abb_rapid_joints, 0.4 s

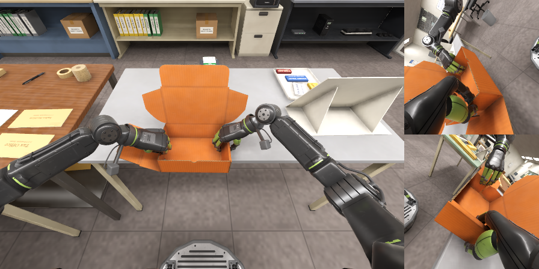R joints 42 29 -44 84 78 -74 -57, 492 -97 802, 6 4 -100, 3 100 4, 28, tips 15 31 124, 21 73 126, 4 76 125, -12 71 122, -27 67 109. L joints 44 53 -56 111 76 -53 -50, 451 149 843, 35 -1 -94, -3 100 -2, 0, tips 15 -38 123, 20 -49 124, 7 -50 125, -12 -47 121, -27 -49 110. Torso joints 399. Base. Head 0 50. Camera 96 1 1364, 64 0 -77, 0 -100 0
T_ROB_R: MoveAbsJ [42.4,28.9,-43.7,83.9,77.6,-74.2,-56.9], vmax, fine, tool0;
T_ROB_R: g_MoveTo 28.0;
T_ROB_R: Set_thumb [15.1,31.1,124.1];
T_ROB_R: Set_index [20.9,72.8,125.5];
T_ROB_R: Set_middle [4.4,75.5,125.1];
T_ROB_R: Set_ring [-12.4,70.8,121.6];
T_ROB_R: Set_little [-27.3,67.4,109.2];
T_ROB_L: MoveAbsJ [43.7,53.4,-56.1,111.4,76.4,-52.9,-49.6], vmax, fine, tool0;
T_ROB_L: g_MoveTo 0.0;
T_ROB_L: Set_thumb [14.6,-37.6,123.3];
T_ROB_L: Set_index [20.4,-48.7,124.4];
T_ROB_L: Set_middle [6.6,-50.0,125.0];
T_ROB_L: Set_ring [-12.4,-47.5,121.0];
T_ROB_L: Set_little [-27.2,-48.6,109.5];
Set_torso [399.3];
Set_base [0.0,0.0,0.0];
Set_head [0.0,50.1];

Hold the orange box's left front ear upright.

T_ROB_R: MoveAbsJ [42.5,28.7,-43.7,83.3,77.6,-74.2,-57.1], vmax, fine, tool0;
T_ROB_R: g_MoveTo 0.7;
T_ROB_R: Set_thumb [17.0,54.0,116.1];
T_ROB_R: Set_index [20.9,58.5,122.5];
T_ROB_R: Set_middle [4.4,68.5,124.0];
T_ROB_R: Set_ring [-12.4,68.0,120.6];
T_ROB_R: Set_little [-27.2,70.5,109.2];
T_ROB_L: MoveAbsJ [43.2,53.1,-56.6,110.4,76.0,-52.4,-50.1], vmax, fine, tool0;
T_ROB_L: Set_thumb [21.1,-73.5,103.3];
T_ROB_L: Set_index [19.3,-30.3,114.6];
T_ROB_L: Set_middle [5.1,-39.7,119.5];
T_ROB_L: Set_ring [-11.4,-43.0,118.8];
T_ROB_L: Set_little [-27.2,-48.5,109.5];
Set_head [0.1,50.0];
